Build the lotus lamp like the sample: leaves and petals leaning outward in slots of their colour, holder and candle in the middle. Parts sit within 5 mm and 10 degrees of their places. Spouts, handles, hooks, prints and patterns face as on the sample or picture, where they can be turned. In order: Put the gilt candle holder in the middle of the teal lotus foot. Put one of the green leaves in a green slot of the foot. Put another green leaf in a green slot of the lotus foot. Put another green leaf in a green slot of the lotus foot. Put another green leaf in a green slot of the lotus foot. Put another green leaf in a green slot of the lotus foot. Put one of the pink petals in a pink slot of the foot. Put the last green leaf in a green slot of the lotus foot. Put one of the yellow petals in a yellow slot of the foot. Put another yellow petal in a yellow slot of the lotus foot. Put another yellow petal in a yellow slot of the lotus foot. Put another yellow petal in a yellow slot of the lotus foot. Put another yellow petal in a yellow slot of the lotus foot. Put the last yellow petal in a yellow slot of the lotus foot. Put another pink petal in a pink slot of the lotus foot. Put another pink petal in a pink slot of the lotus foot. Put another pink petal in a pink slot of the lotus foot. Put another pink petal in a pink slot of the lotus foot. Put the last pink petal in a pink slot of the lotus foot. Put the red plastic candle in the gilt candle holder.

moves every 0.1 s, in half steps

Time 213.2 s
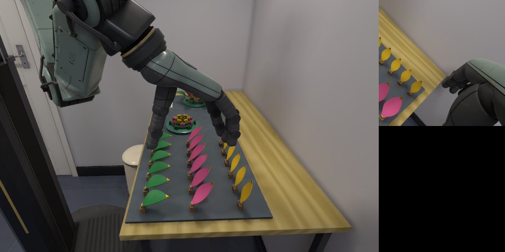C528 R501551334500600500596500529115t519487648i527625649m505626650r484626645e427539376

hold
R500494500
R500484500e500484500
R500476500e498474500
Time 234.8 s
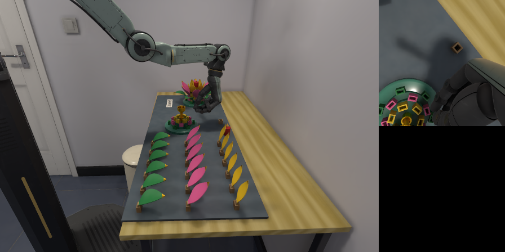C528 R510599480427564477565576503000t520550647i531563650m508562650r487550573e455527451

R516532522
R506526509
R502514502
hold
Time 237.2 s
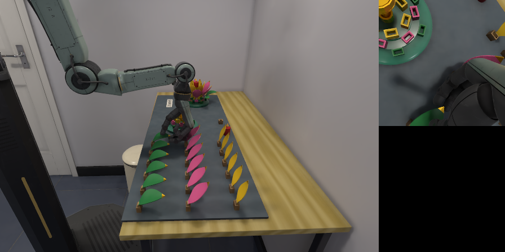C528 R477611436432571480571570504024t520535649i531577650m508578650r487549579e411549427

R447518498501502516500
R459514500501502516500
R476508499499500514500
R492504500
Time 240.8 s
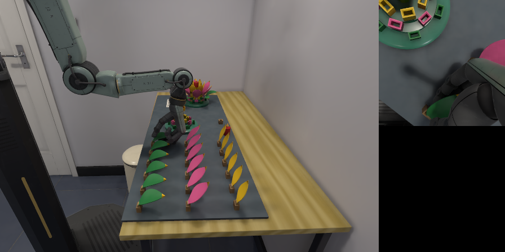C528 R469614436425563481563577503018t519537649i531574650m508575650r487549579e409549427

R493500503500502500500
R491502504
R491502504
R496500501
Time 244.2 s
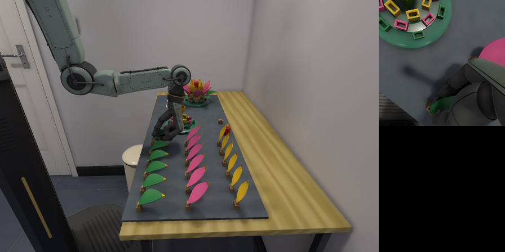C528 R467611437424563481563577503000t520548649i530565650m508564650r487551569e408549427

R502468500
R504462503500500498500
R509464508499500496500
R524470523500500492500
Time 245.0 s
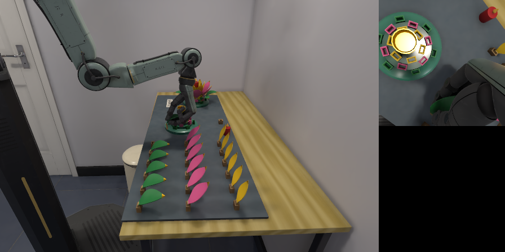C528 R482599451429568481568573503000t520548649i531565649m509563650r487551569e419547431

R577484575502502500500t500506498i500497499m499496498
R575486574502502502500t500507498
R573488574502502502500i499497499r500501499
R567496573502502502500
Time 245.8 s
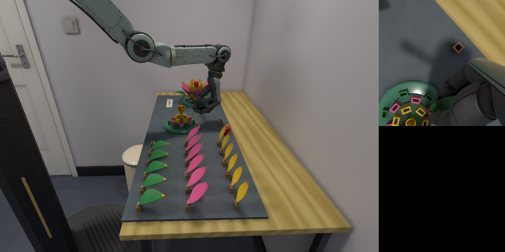C528 R509600481425564483564576502000t520548649i530566649m508563650r487552568e455527450

R513532517
R505522505
R500510500
R500502500t499505498
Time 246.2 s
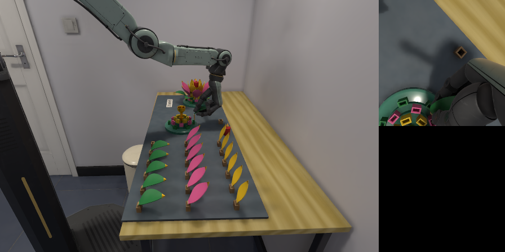C528 R510604482425564483565576502000t520548649i530566649m508563650r487552568e458524452

Rt499504499i500498500
Rr500499501
R498502500504496503500m500497499r500499502
R498504500509490508500
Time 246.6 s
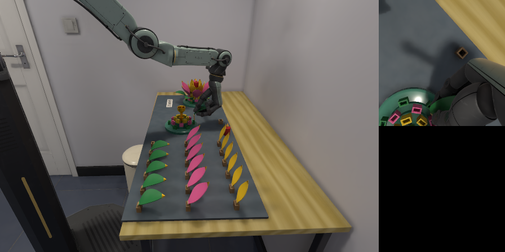C528 R510604482425564483564577505000t519547649i531565650m508563650r487551570e458524452

R498506500511488508500
R500506500509492506500
R500510500505496505500
R500512500
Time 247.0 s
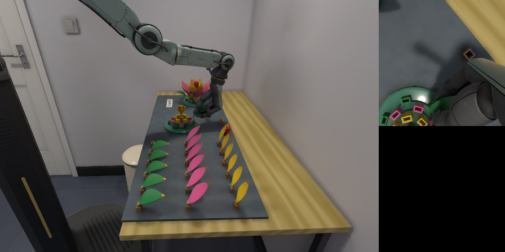C528 R510606482423561482559579513000t520547649i531565650m508563650r487551570e461521452

R500514500
R500516500
R500514500
R500510500
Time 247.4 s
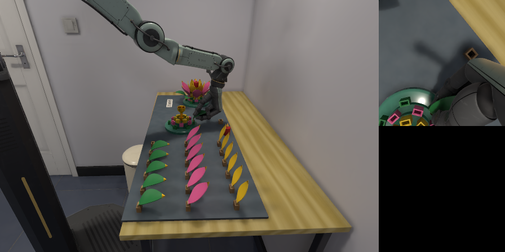C528 R510609482423561482559579513000t520548649i531565650m508563650r487551570e463519453

R500506500
hold
hold
Rt500505498
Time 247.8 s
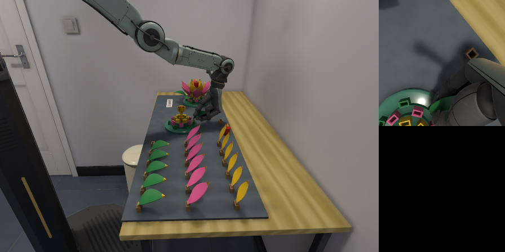C528 R510610482423561482560579513000t520548649i531565650m508563650r487551570e463519453

R502500500t500502499i500499499m500498499
Rt500499500i500501500m500501500
R502500498
R500500498500498500500t500499500i500501500m500501500
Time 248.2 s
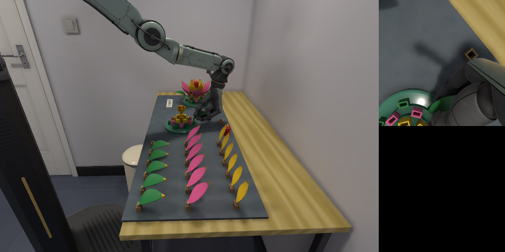C528 R510610482423561482560579513000t520546649i531566650m508565650r487551570e464518453

Ri500501500m500501500
Rt500498500i500502500m500502500
Rt500495500i500505500m500506500r500500501
R500500500500502500500t500492500i500508500m500509500r500498505
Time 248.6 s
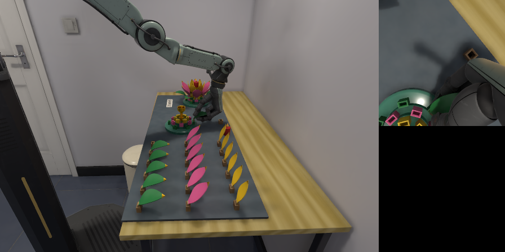C528 R510610482423561482560579514007t520543649i531570650m508569650r487551571e464518453

R508498500499504496500t500490500i500510501m500511500r500499506
R519496498496508491500t500493500r500499506
R528494493496512489500i500503500r500499505
R533494486498514491500
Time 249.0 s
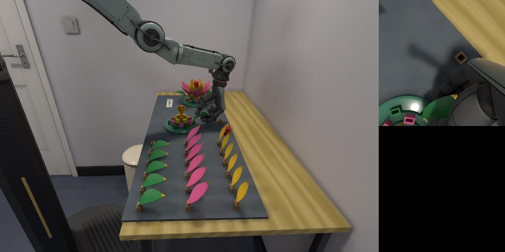C528 R515609481426565486565575507024t520535649i531578650m508578650r487548579e463519452

R529494479499512496500
R519492475498510498500
R508490471498508498500
R500486467498504498500
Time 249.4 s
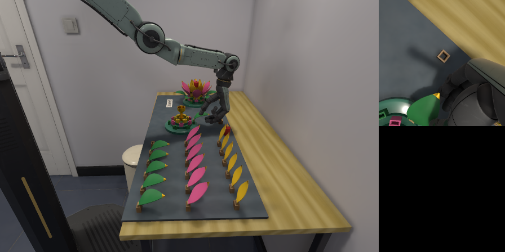C528 R519607475426567490567574502024t520535649i531578650m508578650r487548579e464519449

R489484463496502497500
R480484459497500495500
R472482458497498495500
R465480460497496495500
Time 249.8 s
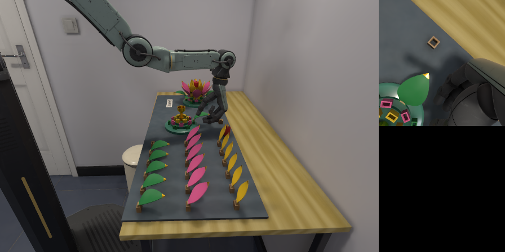C528 R514603466429570489570571501024t520535649i531578650m508578650r487548579e454529443

R457480461497496495500
R451478459497496495500
R446476456497494495500
R439476451497492493500
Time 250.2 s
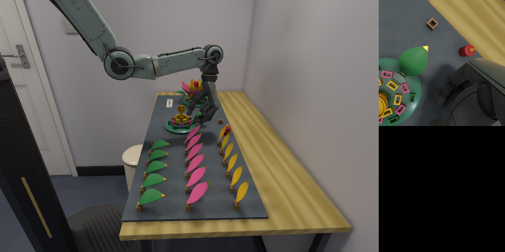C528 R504598457434574485574567502024t520535649i531578650m508578650r487548579e439539437

R433476446495492493500
R429482437495492493500
R430492425495492495500
R442512413496494499500
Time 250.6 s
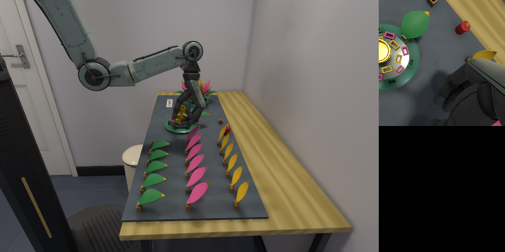C528 R489595442440577480578562504024t520535649i531578650m508578650r487548579e420547430

R457532408497496504500
R472546417496498507500
R481552431498498510500
R484548448498498510500
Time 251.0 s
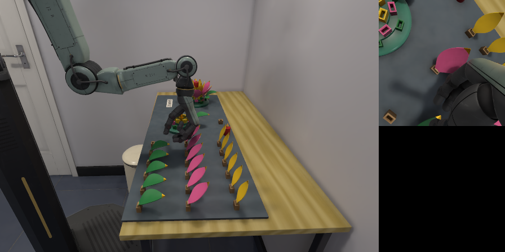C528 R483605425436574479575566505024t520535649i531578650m508578650r487548579e413549426

R480540465498496510500
R469530480498496510500
R460524488500498512500
R452522496501498515500
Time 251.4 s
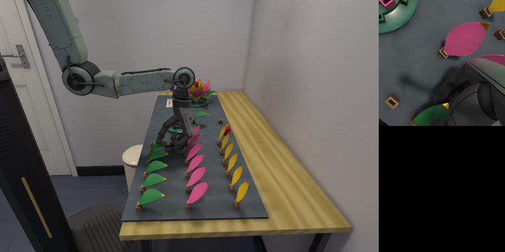C528 R475611420430568477568573506024t520535649i531578650m508578650r487548579e411549425

R449520500503496517500
R461514500503496517500
R477508502501496515500
R494502501500498508500
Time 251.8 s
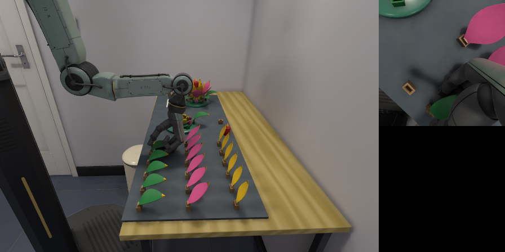C528 R468614420423560476559580509024t520535649i531578650m508578650r487548579e409549425

hold
R500500500
hold
hold
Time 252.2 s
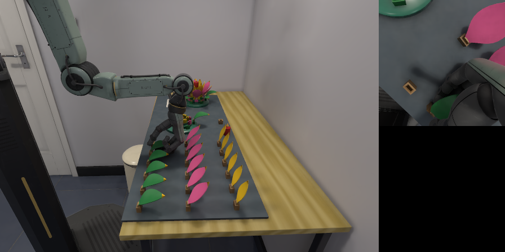C528 R468614420423559476559580509024t520535649i531578650m508578650r487548579e409549425

hold
Rt500505500i500497500m500495500
Rt500506500i500495500m500494500
Rt500506500i500495500m500494500
Rt500505500i500495500m500494500
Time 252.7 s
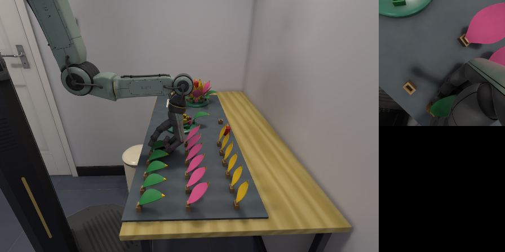C528 R468614420423559476559580509014t520540649i531574650m508573650r487548579e409549425

Rt500505500i500495500m500494500
Rt500505500i500495500m500494500
Rt500505500i500495500m500494499
Rt500505500i500495500m500495499
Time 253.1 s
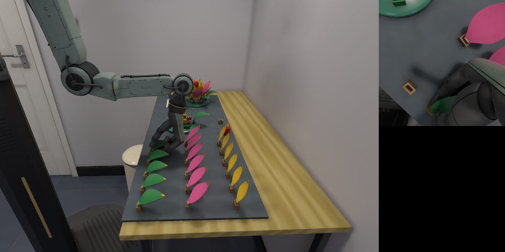C528 R468614420423559476559580509001t520546649i531568650m508565650r487548579e409549425

R500496500t500505500i500494500
R500490500t500503498i500499499
R500486500t500506497i499497498m499496498r500501497
R500482500t500506497i498496497m499494497r500500496
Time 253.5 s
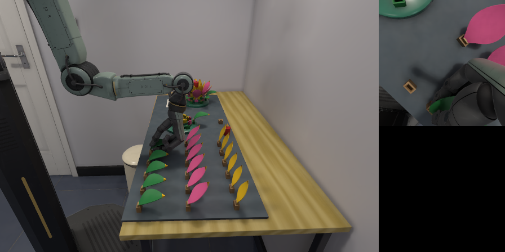C528 R468612420423559476559580509000t520548648i531566650m508564650r487548579e409549425

R500486500t500507498i499496499
Rr500500497
Rr500500497
Rr500500497
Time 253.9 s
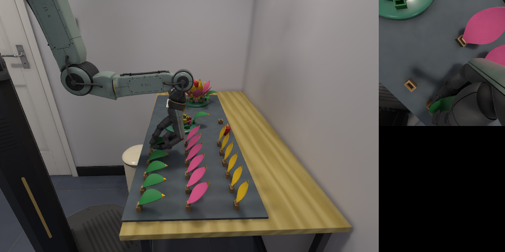C528 R468610420423559476559580509000t520548648i531565650m508563650r487549574e409549425

Rr500501497
R500492500r500501497
R502478500
R507470507501496496500r500501497
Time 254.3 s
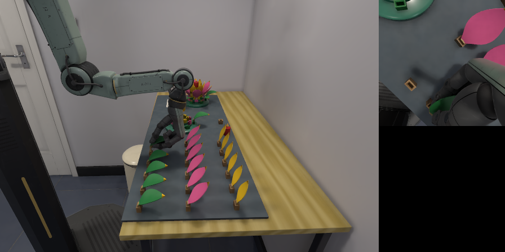C528 R468608420423559476559580509000t520548648i531565650m508563650r487550570e409549425

R513472519500488492500
R523476537500480490500
R539480561502474492500r500502499
R552482578503470496500
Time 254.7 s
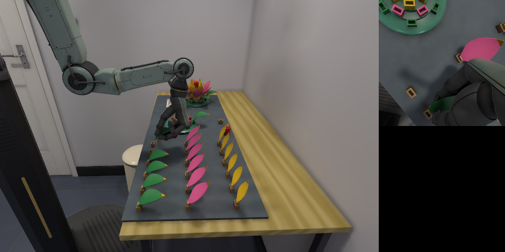C528 R474603428432564466563576518000t520548648i531565650m508563650r487551568e411549427

R558484587502466498500
R557486589502466500500
R555486591502466502500
R555486591502466502500
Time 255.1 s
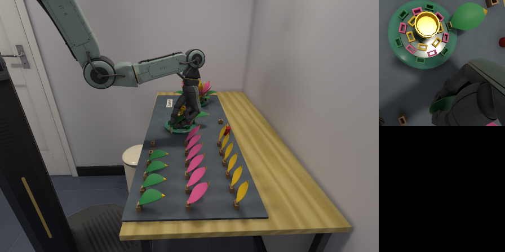C528 R487599447442564449555576534000t520548648i531565650m508563650r487552567e425545435

R555486591500468502500
R555486591500468502500
R553488590502466500500
R544488593502466500500
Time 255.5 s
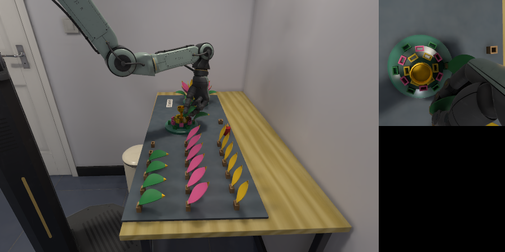C528 R499597466456563436543578546000t520548648i531565650m508563650r487552567e439538447

R534490597502466502500
R514498601502466502500
R490506600502468500500
R476518587500472500500
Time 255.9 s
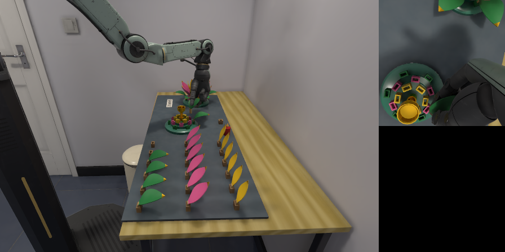C528 R503596488473562426528579555000t520548648i531565650m508563650r487552567e446529461

R472528568500478502500
R477534544502486502500
R489532522
R496524507502498498500
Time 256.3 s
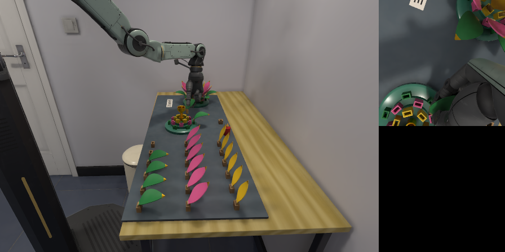C528 R499603498481561423521579557000t520548648i531565650m508563650r487552567e446525469

hold
hold
R500500500
hold
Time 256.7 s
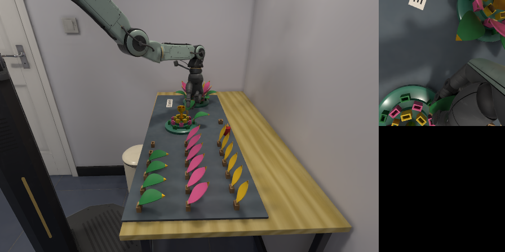C528 R499604499482561423521579558000t520548648i531565650m508563650r487552567e445526468

hold
R500502498502502500500
R501508496
R501512496
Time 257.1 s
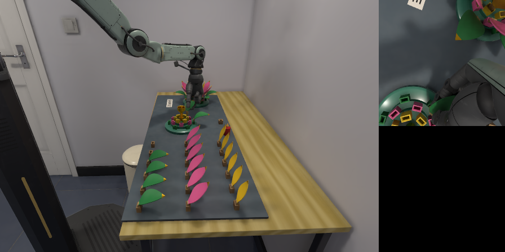C528 R499605498481562424521578558000t520548648i531565650m508563650r487552567e445526468

R500514500
R502516500
R502514500
R500512500
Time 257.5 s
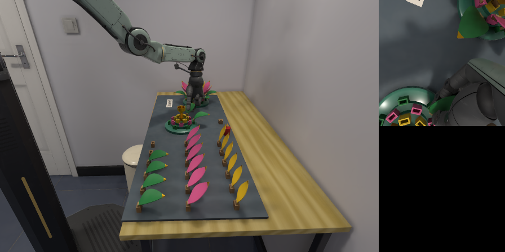C528 R499608498481562424521578558000t520548648i531565650m508563650r487552567e446525469

R498510500
hold
R500502500
hold
hold
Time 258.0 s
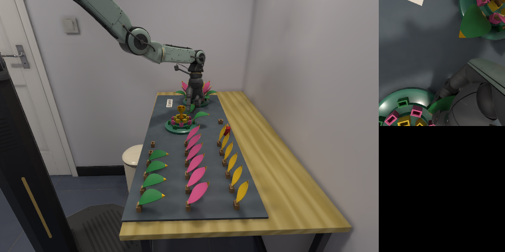C528 R499610498481562424521578558000t520548648i531565650m508563650r487552567e447524469

R502500502t501505499i499498499m500496498
Rt500502500i500499500m500499500
Rt500499500i500501500m500501500
hold
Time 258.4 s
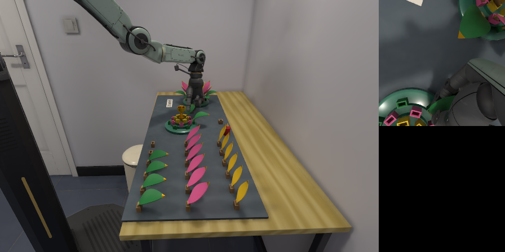C528 R499610499481562424521578558000t520547649i531566650m508564651r487552567e447524469

Ri500501500
Rt500499500i500501500m500501500
Rt500497500i500503500m500503500
R502498502t500492500i500506500m500509500r500498503
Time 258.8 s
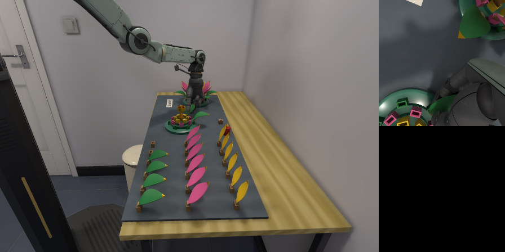C528 R499610499481562424521578558002t520545649i531567650m508566650r487552567e447524469

R506496511505502495500t500490500i500509500m500511500r500497507
R512492523511502488500t500491500i500509500m500509500r500497508
R516488532516498483500t500495500r500499507
R521484539520496480500i500502500r500499505
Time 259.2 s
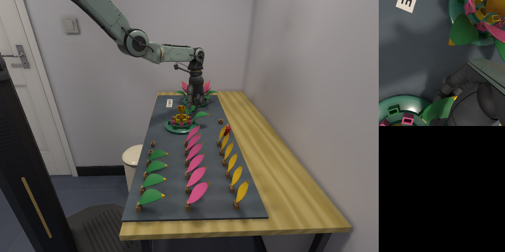C528 R502608503486569429527572564023t520535649i531577650m508577650r487549576e444527468

R517484538520498482500
R510482531519500486500r500500502
R506474520517502489500
R502466509514504491500
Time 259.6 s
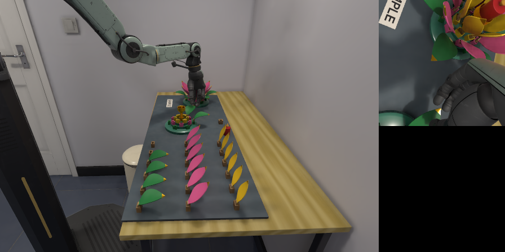C528 R505604511495580440535558574024t520535649i531577650m508577650r487548579e439532464

R498458489512510492500
R497456467507516493500
R497464434505522497500
R494478407502524500500
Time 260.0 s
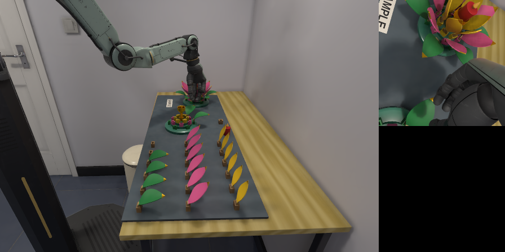C528 R505595504493584446546550573024t520534649i531577650m508577650r487549579e433538456

R493490393498526502500
R492498388496526501500
R488502387496526501500
R483504391497526504500
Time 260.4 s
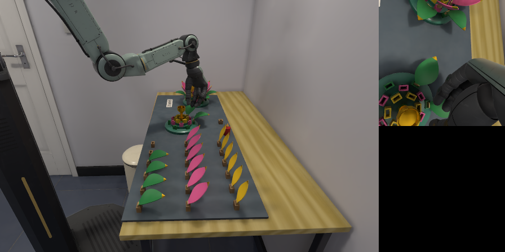C528 R502594480483584449559551563024t520534649i531577650m508577650r487549579e426544444

R477506391497526504500
R473508391495524503500
R469508392495524503500
R467508393495524503500
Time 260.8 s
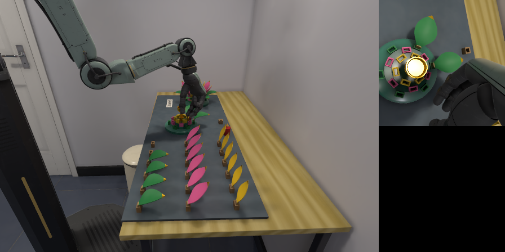C528 R496595457472583452569552550024t520534649i531577650m508577650r487549579e417547434

R466508395495524503500
R466510395495524505500
R470514394497526505500
R475518393497526505500
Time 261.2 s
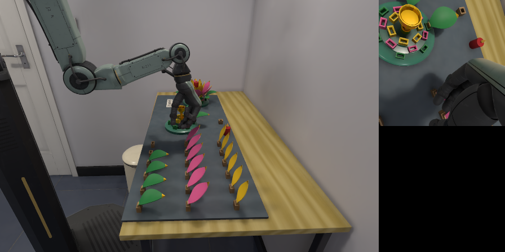C528 R489597434461582458576555536024t520534649i531577650m508577650r487549579e408549427

R479522394496526507500
R480528396496526509500
R486534409496524511500
R490538427497520514500
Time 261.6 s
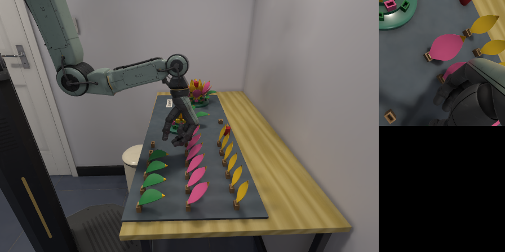C528 R484603413448578466577560520024t520534649i531577650m508577650r487549579e407549424

R490536447497516514500
R484532466497514514500
R473528480499512514500
R464522489499510514500
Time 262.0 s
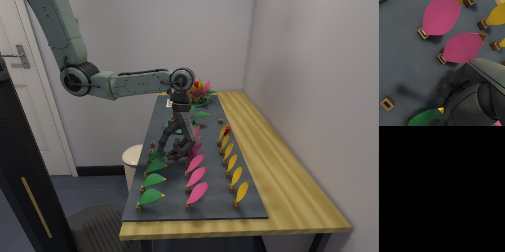C528 R479610404436571472572569511024t520534649i531577650m508577650r487549579e410549423

R454520495500508518500
R453518499502506523500
R465514501502502519500
R482508500502500513500
